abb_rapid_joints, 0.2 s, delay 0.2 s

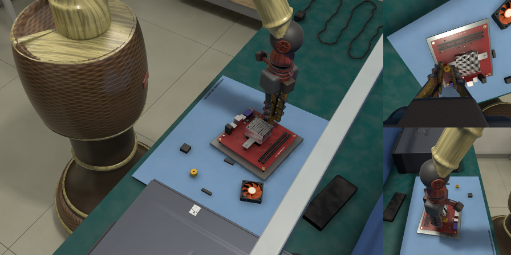R joints 10 28 37 84 -1 31 36, 603 -105 86, 0 -1 -100, -72 -69 0, 19. Torso joints 264. Camera 521 -964 997, -11 64 -76, 99 17 0
MoveAbsJ [10.3,28.5,36.7,83.7,-0.6,30.6,36.4], vmax, fine, tool0;
g_MoveTo 18.6;
Set_torso [264.5];

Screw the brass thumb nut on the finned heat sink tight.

MoveAbsJ [10.4,28.4,36.8,83.6,0.3,30.5,91.3], vmax, fine, tool0;
g_MoveTo 14.9;
